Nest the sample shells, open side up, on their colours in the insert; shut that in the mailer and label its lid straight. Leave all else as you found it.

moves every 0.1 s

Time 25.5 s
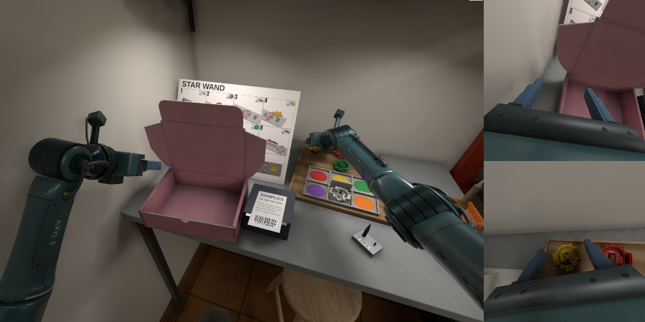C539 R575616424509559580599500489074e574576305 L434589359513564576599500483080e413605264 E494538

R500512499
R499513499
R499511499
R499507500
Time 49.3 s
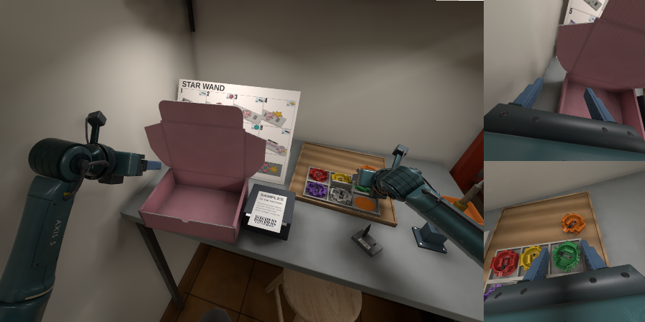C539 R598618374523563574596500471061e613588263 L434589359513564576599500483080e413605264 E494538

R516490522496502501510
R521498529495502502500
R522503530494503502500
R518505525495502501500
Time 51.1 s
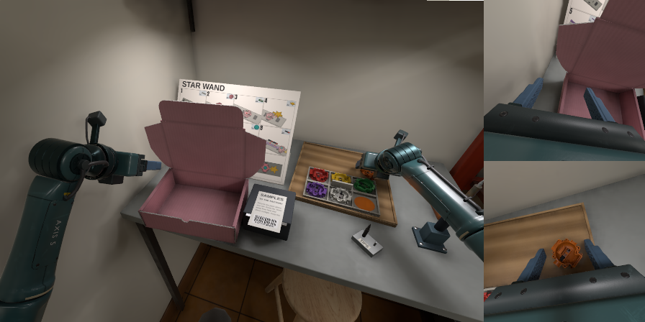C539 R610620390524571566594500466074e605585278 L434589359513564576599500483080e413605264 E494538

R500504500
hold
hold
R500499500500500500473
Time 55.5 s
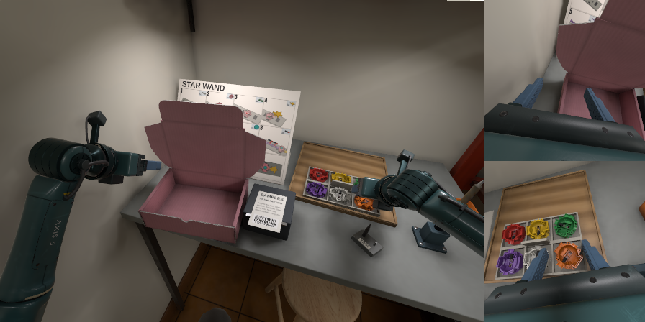C539 R590614358520573565595500470065e618583258 L434589359513564576599500483080e413605264 E494538

R478488525488504504500
R475492527487504504504
R478495523489504503500e466506542
R483496517491503503500
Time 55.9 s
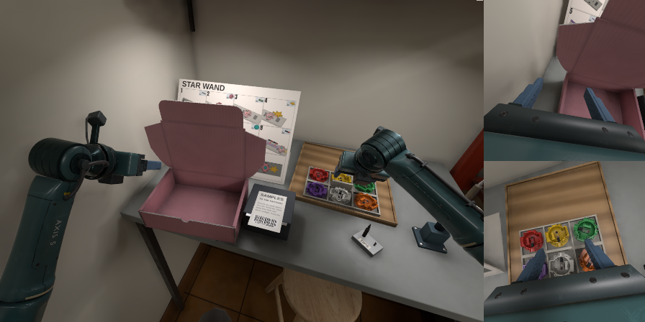C539 R582610367519583552594500465076e605587278 L434589359513564576599500483080e413605264 E494538

R491498508
R497499502
hold
hold
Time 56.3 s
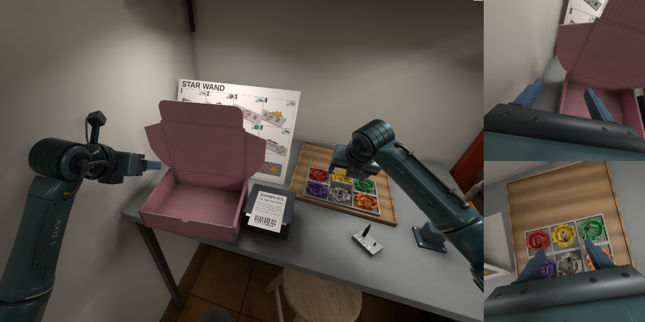C539 R578609371518587546593500463076e601586282 L434589359513564576599500483080e413605264 E494538

R500509500
R500518499
R500521499
R500517500
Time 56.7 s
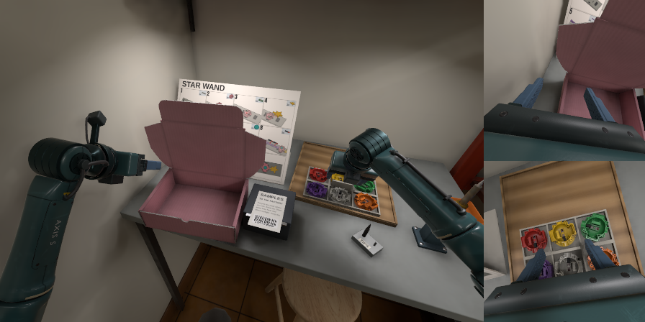C539 R578615370518587547593500463076e601588280 L434589359513564576599500483080e413605264 E494538

R500511500
R500505500
hold
hold
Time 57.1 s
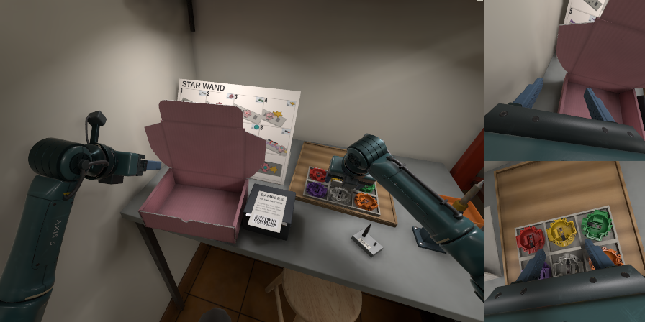C539 R578618370518587547593500463076e601589279 L434589359513564576599500483080e413605264 E494538

R500500500500500500476
hold
hold
hold
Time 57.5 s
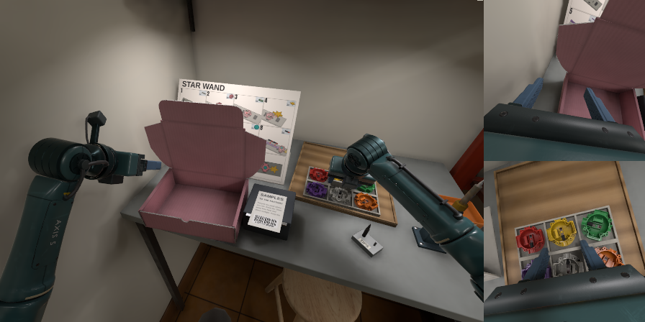C539 R578618370518587547593500463059e601589279 L434589359513564576599500483080e413605264 E494538

hold
hold
hold
R500500500500500500490
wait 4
R499488499
R499476497500499500500
R499465496500498500500
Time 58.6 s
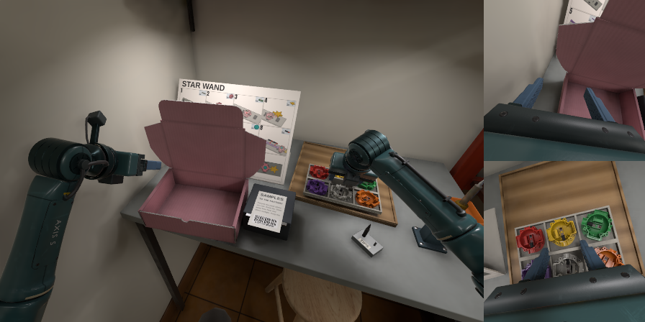C539 R578614370518586547593500464059e602588280 L434589359513564576599500483080e413605264 E494538

R497462494500498500500
R490464489500497500500
R482470482500495500500
R472481475500493500500e498502500
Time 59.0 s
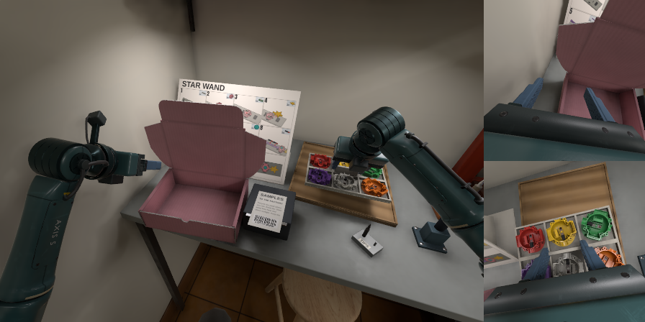C539 R575600366516586548595500467059e603583282 L434589359513564576599500483080e413605264 E494538

R465490469499491500500e495508498 L500500499
R461498466499490500500 L497501492500501500500
R460500466500491500500 L494501485500503500500
R459500466500491500500e499499503 L491501481500504500500
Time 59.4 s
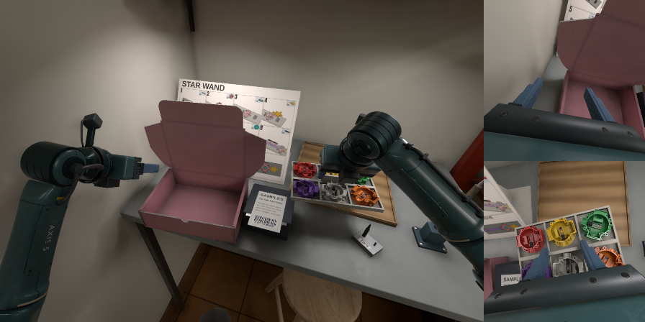C539 R557596351509586550598500482059e601587281 L433589356515564575598500481080e411606261 E494538

R458500468499491500500e503488509 L491502480500504500500
R456501473499490500500e499483515 L491501479500504500500
R452501478499491501500e492484521 L492501479500504500500
R451501485e481484528 L492502481499503500500
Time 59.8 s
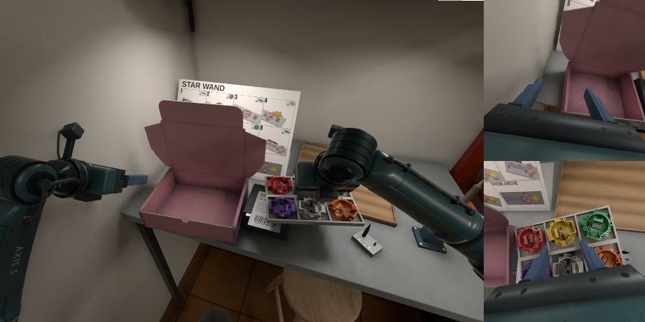C539 R541596341504586550600499494059e600581288 L430590348519564575597500476080e407607253 E494538

R451500492e472483533 L493502484499503500500
R451500500500501500500e466479534 L496501490500502500500
R452500505500502500500e463476532
R452500508e461475529
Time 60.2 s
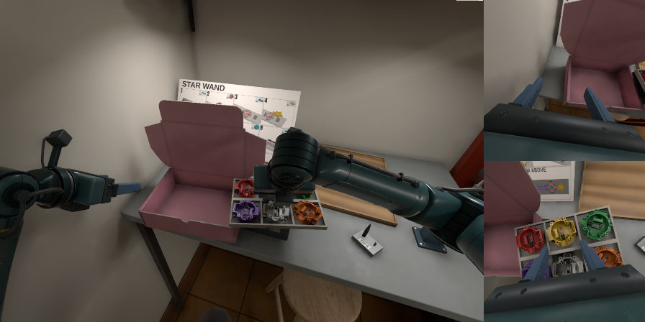C539 R520596339503587550600500495059e586572302 L428590342521564574596500472080e405608249 E494538

R452500509500501501500e458485522
R452500510500502500500e454494516
R452500509500502500500e452496512
R452500510
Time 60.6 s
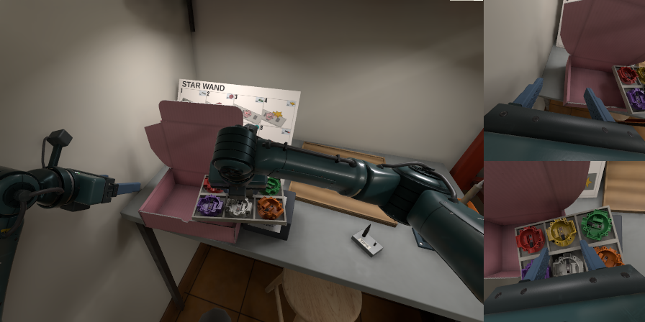C539 R497597344505587549600499491059e567568310 L428590342521564574596500472080e405608249 E494538

R454501511500502501500
R460503512500503501500
R466504512501503501500
R471505513501504500500
